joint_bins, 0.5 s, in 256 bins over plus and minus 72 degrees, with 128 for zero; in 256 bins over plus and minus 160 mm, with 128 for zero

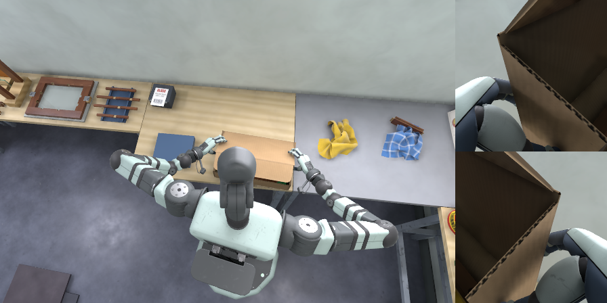R joints 56 71 75 117 -25 -1 -104, 444 -147 149, 33 59 -74, 69 38 61, 66, tips 14 0 104, 20 78 105, 6 79 105, -8 33 56. L joints 69 76 48 122 -43 2 -107, 417 196 147, 44 -52 -74, -74 26 -62, 57, tips 12 -5 104, 20 -75 105, 5 -73 105, -8 -34 54. Torso joints 777. Base. Camera -83 -48 1397, 36 15 -92, 29 -95 -4

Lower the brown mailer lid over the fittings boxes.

124 127 126 125 120 124 123 207 127 128 129 127 129 128 128 128 128 128 128 128 124 126 127 126 121 125 124 175 128 128 128 128 128 128 128 128 128 128 128 128 128 128 128 128
